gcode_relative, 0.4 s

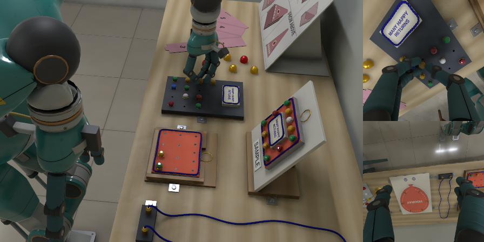R 359 -415 264, 0 0 -100, 0 100 0, 126, tips 0 -75 146, 12 74 147, -12 74 147. L 479 160 61, 0 0 -100, -67 -74 0, 6, tips 0 12 145, 12 -13 147, -12 -10 146. Base. Camera 544 -755 744, -9 73 -68, 99 15 3

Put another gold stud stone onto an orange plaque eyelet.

T2 G91 G1 X-4.3 Y-16.0 Z0.8 A0.0 B0.0 C0.0 S3.6
T2 M100 (index) 0.0 1.2 0.2
